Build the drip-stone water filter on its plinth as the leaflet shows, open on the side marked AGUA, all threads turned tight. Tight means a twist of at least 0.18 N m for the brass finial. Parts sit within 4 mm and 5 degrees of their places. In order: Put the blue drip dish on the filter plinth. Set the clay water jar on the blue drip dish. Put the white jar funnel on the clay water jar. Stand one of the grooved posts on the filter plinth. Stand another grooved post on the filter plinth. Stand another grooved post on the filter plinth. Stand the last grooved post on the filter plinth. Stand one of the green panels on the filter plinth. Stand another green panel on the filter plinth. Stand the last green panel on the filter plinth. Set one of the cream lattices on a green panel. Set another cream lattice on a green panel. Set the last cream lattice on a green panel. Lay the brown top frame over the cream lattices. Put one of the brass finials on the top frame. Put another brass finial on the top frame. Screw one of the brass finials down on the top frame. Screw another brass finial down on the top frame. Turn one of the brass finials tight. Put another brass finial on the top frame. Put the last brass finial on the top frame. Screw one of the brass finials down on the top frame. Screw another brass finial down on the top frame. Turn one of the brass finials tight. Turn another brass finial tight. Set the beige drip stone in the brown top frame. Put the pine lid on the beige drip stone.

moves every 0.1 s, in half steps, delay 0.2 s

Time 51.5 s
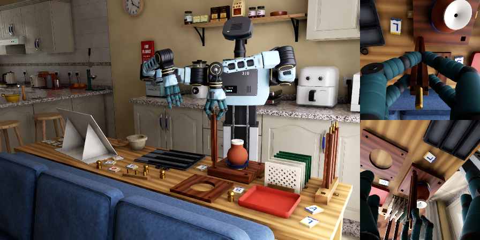C512 R493557613521598498510500600112t519434631i519566631m481566631r481434631e456523683 L540573605501600500581500442000t518509628i519494627m481482631r481516631e616508602

hold
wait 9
L500498500500506500500
L499498498500512500500
L500500500
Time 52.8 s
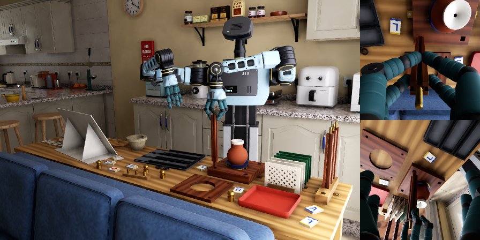C512 R493557613521598498510500600112t519434631i519566631m481566631r481434631e456523683 L540573605501600500581500442000t518509628i519494627m481482631r481516631e616508602

L502504499
L503510500
L503516500
L504526502
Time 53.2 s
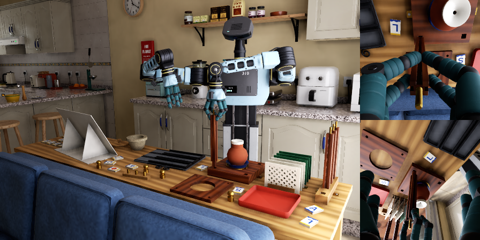C512 R493557613521598498510500600112t519434631i519566631m481566631r481434631e456523683 L540573604501600500578500438000t518509628i519494627m481482631r481516631e616509602

L503534500
L504536499
L504534499
L504524499
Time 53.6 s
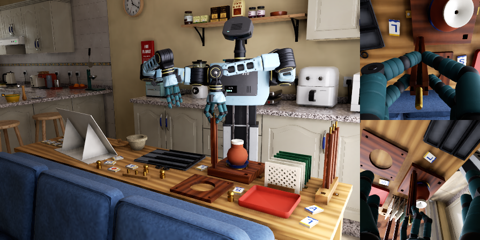C512 R493556613521598498510500600112t519434631i519566631m481566631r481434631e456523683 L540576604501600500578500438000t518509628i519494627m481482631r481516631e615511601

hold
L504504502
hold
hold
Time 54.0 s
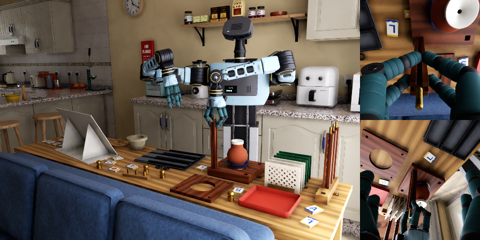C512 R493556613521598498510500600112t519434631i519566631m481566631r481434631e456523683 L540582604501600500578500438000t518509628i519494627m481483631r481516631e615513600

L501500502500502500500
hold
hold
hold
hold
